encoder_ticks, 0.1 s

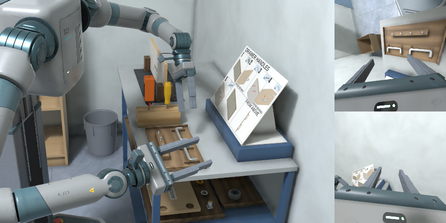R joints -8 56 -13 122 21 5 -121, 576 -282 290, 81 57 9, 54 -68 -49, 64. L joints 54 64 -68 128 75 -60 87, 495 204 186, 20 -48 -85, -39 76 -52, 122. Torso joints 752. Base. Camera 607 -1263 902, -11 89 -45, 99 14 3
1956,2687,1905,3435,2287,2103,673,64,2664,2772,1279,3510,2907,1365,3038,122,752,0,0,2048

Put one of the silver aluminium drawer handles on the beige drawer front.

1895,2625,2006,3492,2330,1921,729,64,2688,2665,1229,3544,2729,1210,3168,122,751,0,0,2048
